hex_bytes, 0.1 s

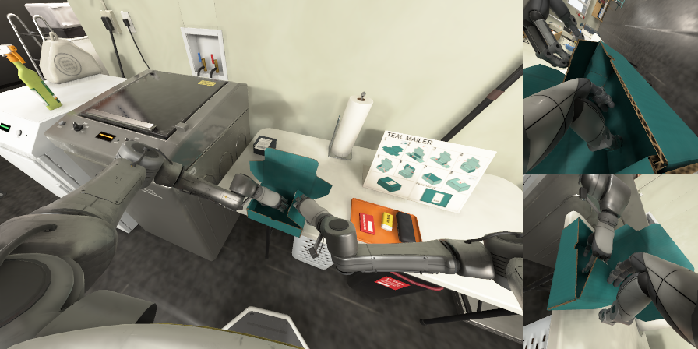R 176 608 369, 21 88 43, -59 -24 77, 55, tips 13 15 134, 24 85 135, 7 87 135, -11 89 131. L 59 706 470, 20 91 37, -93 7 35, 59, tips 13 -14 134, 25 -88 135, 7 -88 135, -11 -89 131. Base. Head 11 46. Camera 1467, 0 72 69, 100 0 0

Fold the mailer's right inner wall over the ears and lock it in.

7F084187B7BB7D679D9B17FA7A980B80483A80A80081A80580080080080080080080080080065E800800800800800800800800800800800800800800800800800
